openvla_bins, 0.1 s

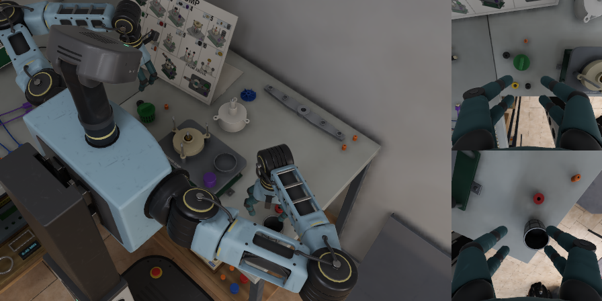R 111 153 1287, 0 59 81, 98 18 -12, 59, tips 19 -38 131, 19 38 131, -19 38 131, -19 -38 131. L -251 -208 1429, 1 59 81, 73 55 -41, 42, tips 18 29 131, 19 -29 131, -19 -29 131, -19 29 131. Base. Camera 1230, 0 -59 -81

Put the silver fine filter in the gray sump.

129 131 128 128 128 128 135 128 128 128 128 128 128 128 128 128 128 128 128 128 128 128 128 128 128 95 128 128 128 128 128 128 128 128 128 128 128 128 128 128 128
